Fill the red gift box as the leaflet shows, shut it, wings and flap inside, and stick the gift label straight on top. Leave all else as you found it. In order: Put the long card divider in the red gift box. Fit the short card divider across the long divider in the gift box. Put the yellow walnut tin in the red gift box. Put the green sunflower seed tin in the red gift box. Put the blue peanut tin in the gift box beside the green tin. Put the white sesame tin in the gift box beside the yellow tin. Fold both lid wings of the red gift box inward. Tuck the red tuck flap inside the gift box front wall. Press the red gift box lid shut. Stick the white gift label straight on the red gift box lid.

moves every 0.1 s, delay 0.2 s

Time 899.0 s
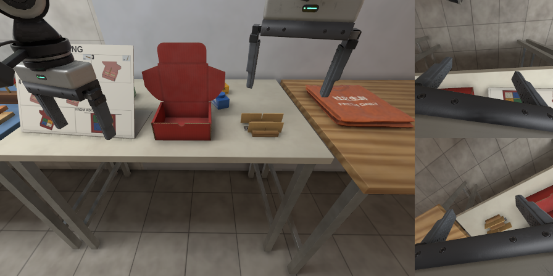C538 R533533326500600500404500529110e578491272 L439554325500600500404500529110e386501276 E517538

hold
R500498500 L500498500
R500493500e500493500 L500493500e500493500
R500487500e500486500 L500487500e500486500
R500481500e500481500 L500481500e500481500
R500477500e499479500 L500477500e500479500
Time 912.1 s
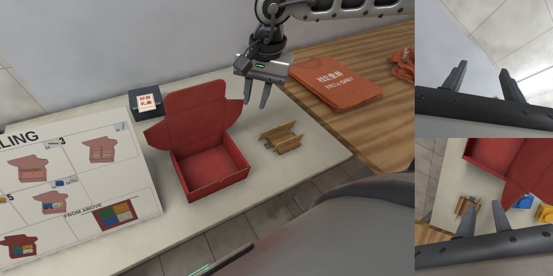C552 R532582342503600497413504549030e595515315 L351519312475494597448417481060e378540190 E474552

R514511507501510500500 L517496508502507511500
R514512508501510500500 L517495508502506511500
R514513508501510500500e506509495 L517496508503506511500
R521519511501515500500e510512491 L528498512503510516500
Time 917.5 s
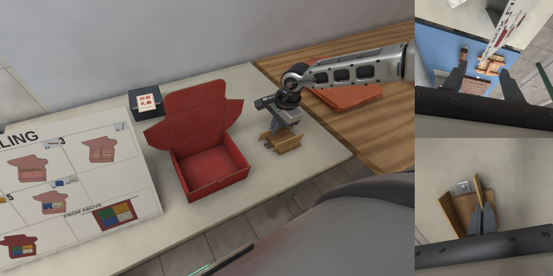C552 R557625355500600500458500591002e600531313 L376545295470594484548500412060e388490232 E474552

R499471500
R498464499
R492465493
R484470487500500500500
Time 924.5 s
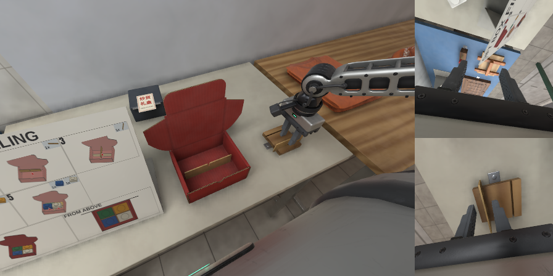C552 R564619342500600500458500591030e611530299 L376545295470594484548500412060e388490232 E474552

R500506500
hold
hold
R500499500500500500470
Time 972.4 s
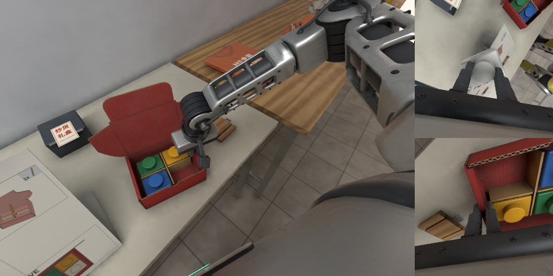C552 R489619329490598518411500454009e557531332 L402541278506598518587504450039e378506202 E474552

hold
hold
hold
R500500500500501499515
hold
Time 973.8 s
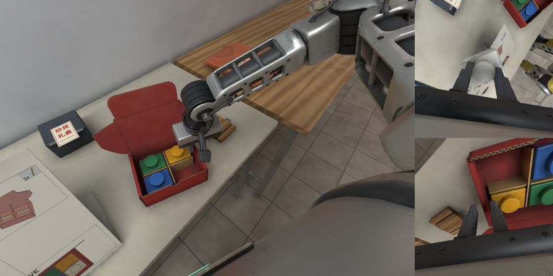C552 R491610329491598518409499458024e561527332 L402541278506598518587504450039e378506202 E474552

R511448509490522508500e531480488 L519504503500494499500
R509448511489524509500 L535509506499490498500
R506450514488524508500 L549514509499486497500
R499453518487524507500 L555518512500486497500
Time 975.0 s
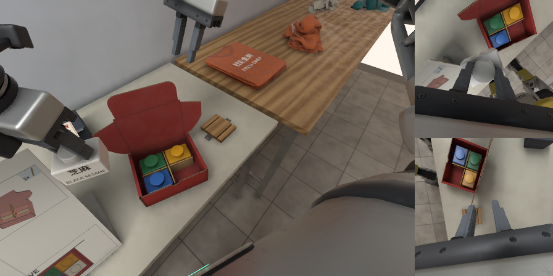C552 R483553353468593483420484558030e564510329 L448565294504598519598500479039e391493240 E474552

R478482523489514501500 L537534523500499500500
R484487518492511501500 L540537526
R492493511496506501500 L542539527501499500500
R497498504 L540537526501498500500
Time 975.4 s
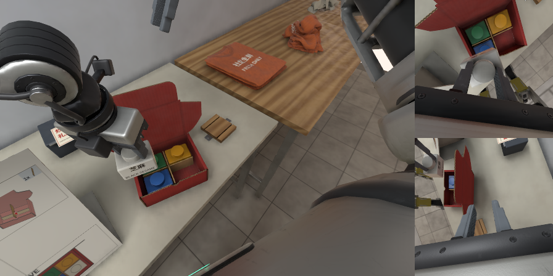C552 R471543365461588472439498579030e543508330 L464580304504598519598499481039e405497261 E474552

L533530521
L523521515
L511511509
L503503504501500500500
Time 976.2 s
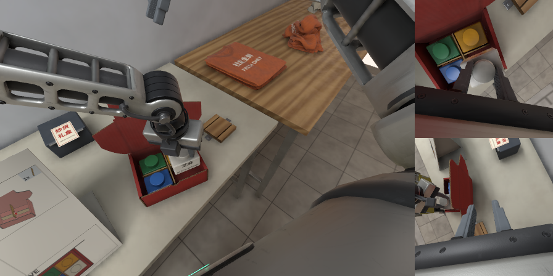C552 R469541368459586471443500582030e537508329 L484599316504598520599500483039e425511278 E474552

L499522501500499500500
L499526501e507514505
L500527500e506513504
L500524500
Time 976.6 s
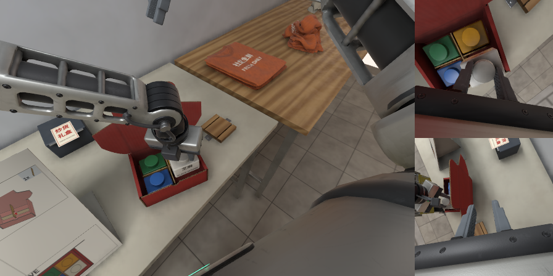C552 R469541368459586471443500582030e537508329 L483605316504598520599500484039e425514279 E474552

L500521500
L500517500
L500512500
L500507499
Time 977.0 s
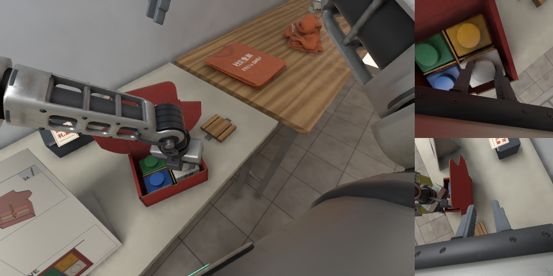C552 R469541368459586471443500582030e537508329 L483616316504598520599500484039e428521280 E474552

hold
hold
L500500500
hold
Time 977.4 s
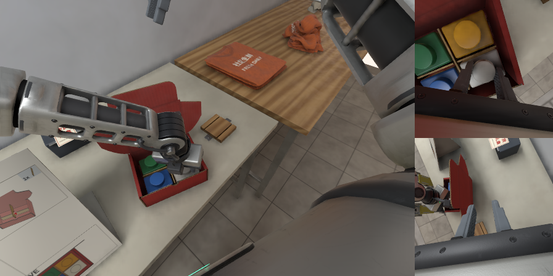C552 R469541368459586471443500582030e537508329 L483620316504598520599500484039e428523281 E474552

L500500500500500500511
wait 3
L500499500
L500492500
L499482499
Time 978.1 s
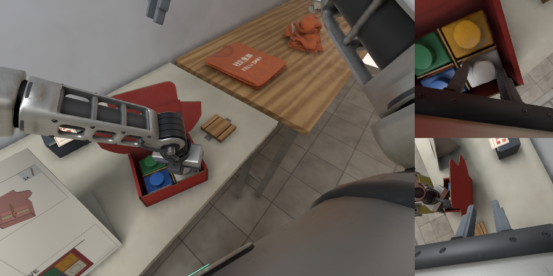C552 R469541368459586471443500582030e537508329 L483620316504598520599500484050e428523281 E474552

L496471497500502500500
L491464495501504501480
L479460491504509503500
L467459487506514505500e471460477
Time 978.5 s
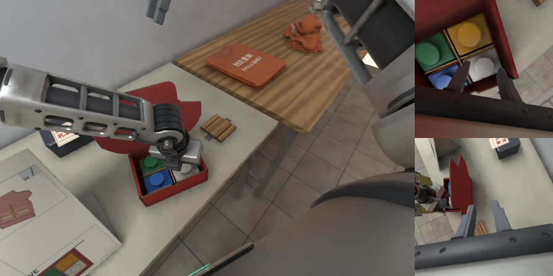C552 R469541368459586471443500582030e537508329 L483612316504598520599500483050e426518280 E474552

L458458487506517506500e465460469
L453458489506519505500e460466461
L452458496503517504500e458475456
L452458504500515503500e462485457
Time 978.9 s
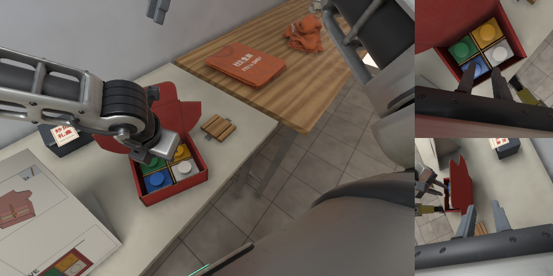C552 R469541368459586471443500582030e537508329 L469594311502596527593508465030e414502270 E474552

L452458510497514501500
L452458515496512500500
L453458517495511499500
L453458517495511499500
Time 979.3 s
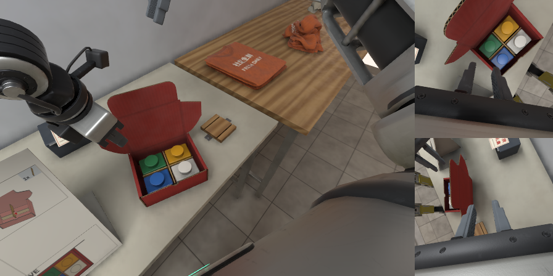C552 R469541368459586471443500582030e537508329 L449575312505596528582512444030e397495251 E474552

L453458516495512500500
L453458516495512500500
L453458516495512500500
L455459516495511500500
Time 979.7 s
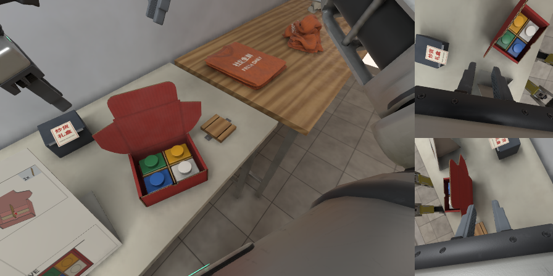C552 R469541368459586471443500582030e537508329 L428556319511597520572506430030e390496243 E474552

L464467513496509500500
L474477509498506501500
L486488505499503501500
hold
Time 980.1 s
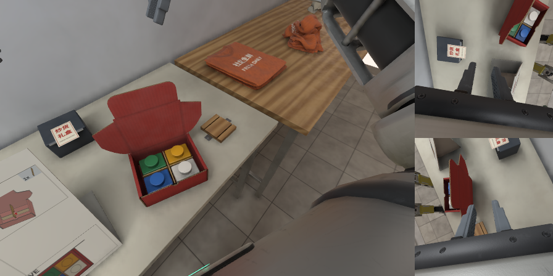C552 R469541368459586471443500582030e537508329 L409539325515598511559500420030e394496248 E474552

hold
hold
B499500499
B490500491
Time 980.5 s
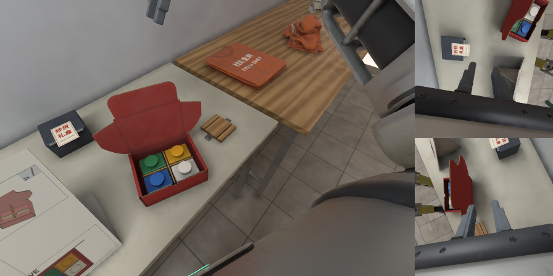C552 R469541368459586471443500582030e537508329 L405536326515598509557499418030e395496250 E474552

B476500476
R503498498 L502498499 B462501462
L504497498 B455502455
R502499499500501500500 L502499499 B457502458
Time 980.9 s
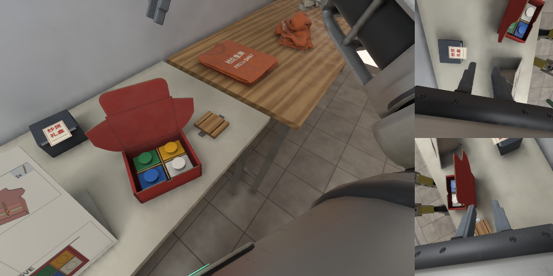C552 R469542368459587471443501582030e535508331 L405536326515598509557499418030e395496250 E474552

B469501470
B486500486
R496502502 L497502502
hold
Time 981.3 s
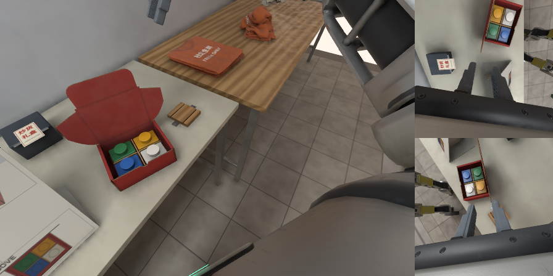C552 R469541368458586472444500583030e536509331 L405535326514599510557500418030e394496251 E474552

L499501500
hold
hold
hold
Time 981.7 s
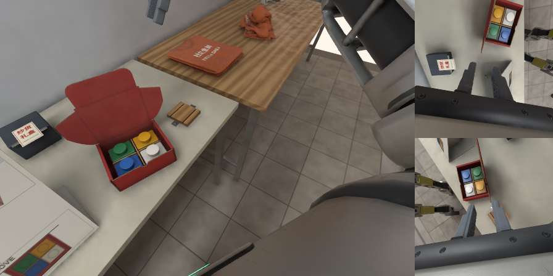C552 R469541368459587471444500583030e537508329 L405536326514598510557500418030e395496250 E474552

hold
hold
hold
R500503500 L500503500
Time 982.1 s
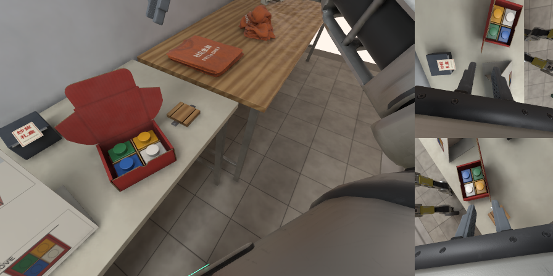C552 R469541368459587471444500583030e537508329 L405536326514598510557500418030e395496250 E474552

R500509500e500508500 L500508500e500508500
R500515500e499516500 L500515500e501516500
R500520501e499521500 L500520500e500521500
R500524500e501522501 L500524500e499522500
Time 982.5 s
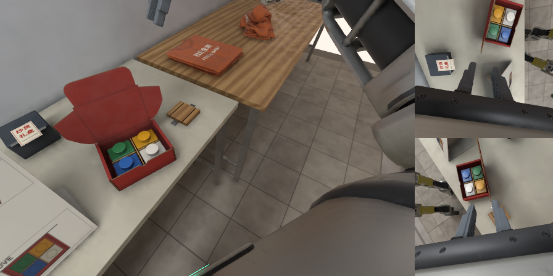C552 R469542368459587471444500583030e537507330 L405536326514598510557500418030e395495250 E474552

R500526500e502523501 L500526500e499523500
R500524500e501523501 L500525500e499522500
R500521500e501521500 L500522500e499521500
R500519500e500519500 L500518500e500520500
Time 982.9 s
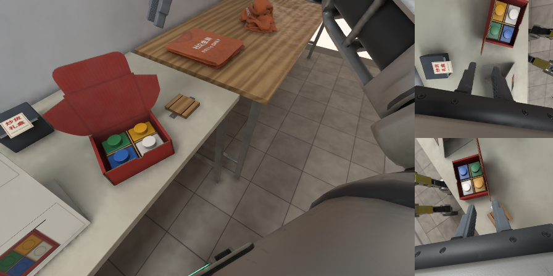C552 R469543368459587471444500583030e538508330 L405538326514598510557499418030e395495250 E474552

R500518500e500519500 L500518500e500519500
R500518500e500519500 L500518500e501518500
R500519500e500519500 L500519500e500519500
R500519500e500519500 L500519500e500519500
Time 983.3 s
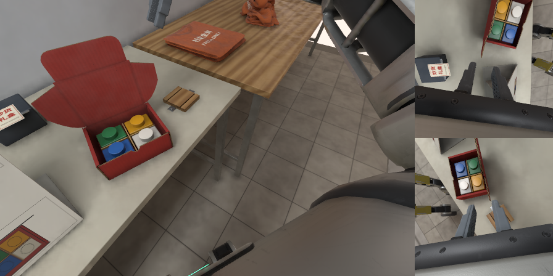C552 R469543368459587471444500583030e538508330 L405538326514598510557499418030e395496250 E474552

R500519500e500519500 L500519500e500519500
R500518500e500519500 L500518500e500519500
R500518500e500518500 L500518500e500519500
R500519500e500518500 L500519500e500519500
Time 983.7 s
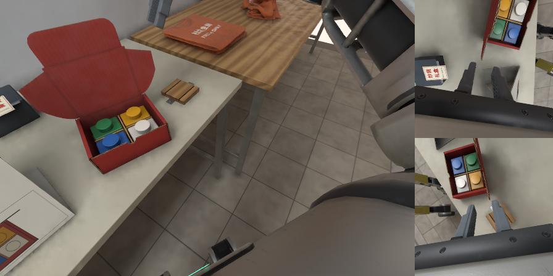C552 R469543368459587471444500583030e538508330 L405538326514598510557500418030e395495250 E474552

R500518500e500518500 L500518500e501519500
R500515500e498518499 L500515500e502518500
R500509500e497513499 L500509500e502512501
L500503500
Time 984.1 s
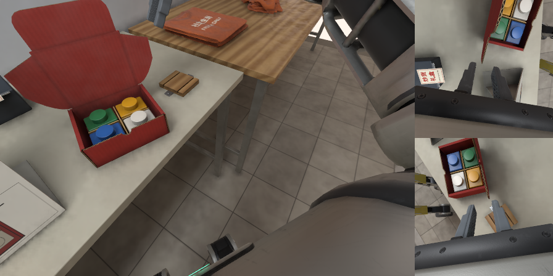C552 R469543368459586471444500583030e538508330 L405537326514598510557499418030e395495250 E474552

hold
hold
hold
hold
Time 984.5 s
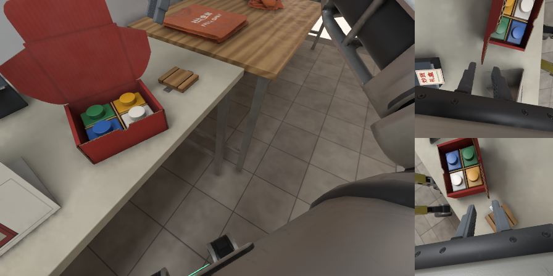C552 R469541368459587471444500583030e537508329 L405536326514598510557500418030e395496250 E474552

E506497
E527484
E557465
E582449
E590445
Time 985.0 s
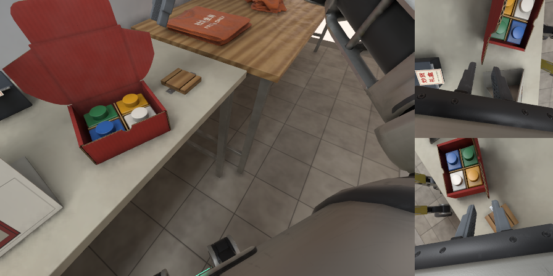C551 R473542368458587473446500584030e540509328 L409536329515598509555500416030e396496253 E476551

E574454
hold
hold
hold
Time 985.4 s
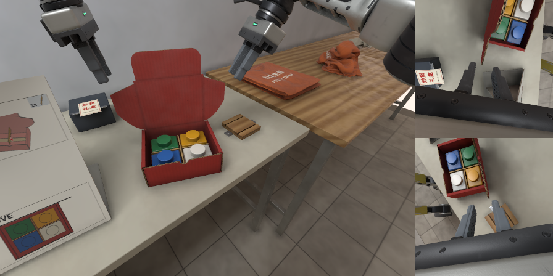C539 R522546367451587489479500598030e571513306 L448541352517598503523500403030e410500285 E496539

hold
hold
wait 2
R496503501 L500505501
R493508503 L501511501
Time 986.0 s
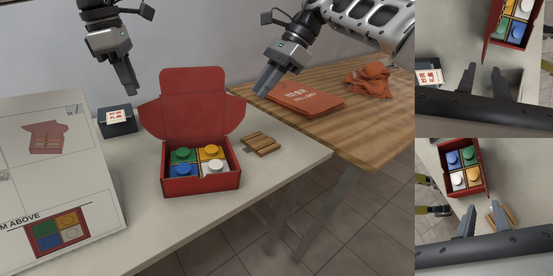C536 R531547364450587492485500599030e576514300 L456542355517598502516500401030e414501291 E500536

R489514504 L502518502
R486517504 L502521502
R486520502500499500500 L503522501
R487520500 L503522500
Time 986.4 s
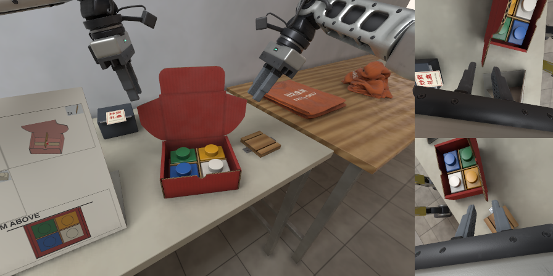C536 R528550365450587492485500599030e574516301 L457546355517598502516500401030e413503291 E500536

R490517498 L503517501
R494512499 L502512500
R497506500 L501506500
hold
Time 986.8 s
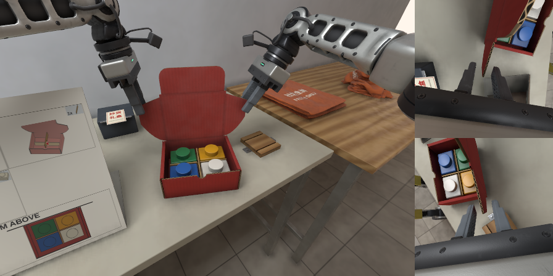C536 R523559365451587492484501599030e573520302 L458555356517598502516499401030e412507292 E500536

hold
R500500499500500500470 L501499500500500500470
hold
hold
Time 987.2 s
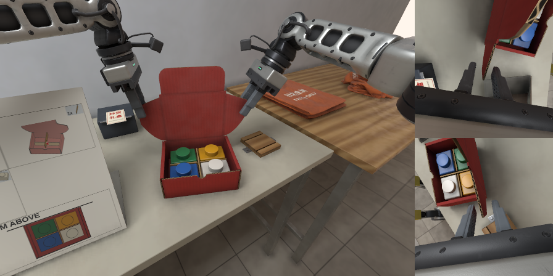C536 R522560365451587492484500599030e573520302 L458557356517598502516500401030e412508293 E500536

L500500500
hold
hold
R501499498500506500500 L500500498500495500500
R501499496500513500500 L501500495500488500500
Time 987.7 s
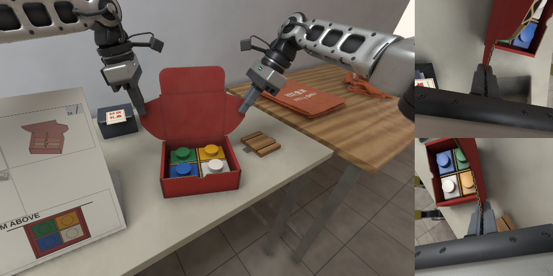C536 R522560365451587492485500599002e574520302 L458557356517599502516500401002e412507293 E500536

R501499493501519500500 L502500492500480500500
R500499490500525500500 L503500491500475500500
R498500488500528500500e529485482 L505500490500472500500e495489491
R497500488500529500500e522481483 L506500490500470500500e498487492
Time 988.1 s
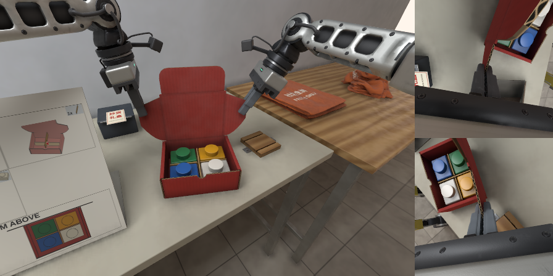C536 R522560364450587501502500600002e583519299 L459557354516599506532500405002e410506291 E500536

R495499489499530500500 L507500491500470500500e501488494
R494499489499530500500 L508500492499470500500e504488496
R493500490499529500500 L509500493499470500500
R492500491500529500500 L510500494499470500500
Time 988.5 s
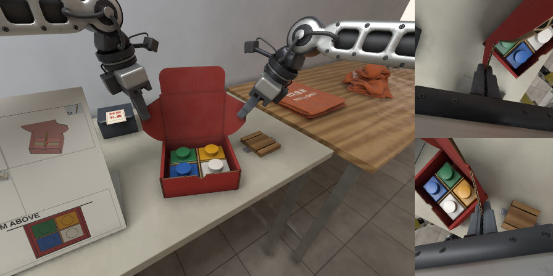C536 R521560359455586523545500589002e593511292 L461556349512598513569501428002e408501287 E500536

R491499492500530500500 L510500495500469500500
R490499492499530500500 L511500496500469500500
R489500494499529500500 L511500498500470500500
R489500495499529500500 L511500499500471500500
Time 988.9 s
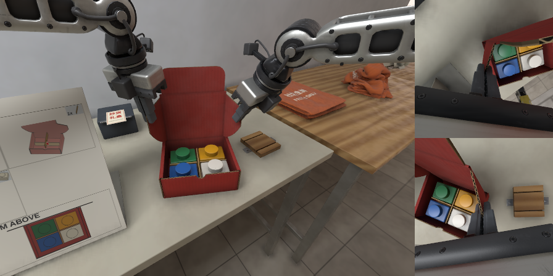C536 R518560355469586540579500561002e590501288 L466557347506598517594500466002e412496286 E500536

R490500496499527500500 L510500500500473500500e520490501
R491500497501523500500e470485500 L509501500501477500500
R496503494506513501500 L506503495507486500500
R500506491512504502500e500492494 L503506490513495501500
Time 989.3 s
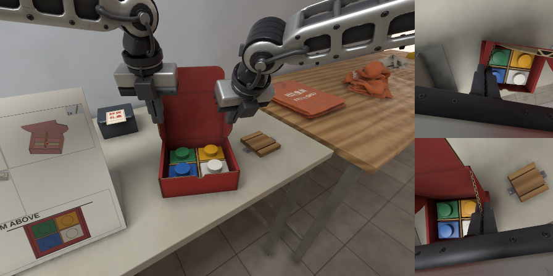C536 R513560353489586549598500522002e578491288 L471556346498598517600500509002e420492287 E500536

R502509488517501502500e510503499 L502509486517500503500
R502511488518501502500e513514506 L501511486519500503500e493491489
R502512489519500503500e509517509 L501513486520500503500e494497495
R502513490519499503500e503516510 L501514487519500504500e499501500
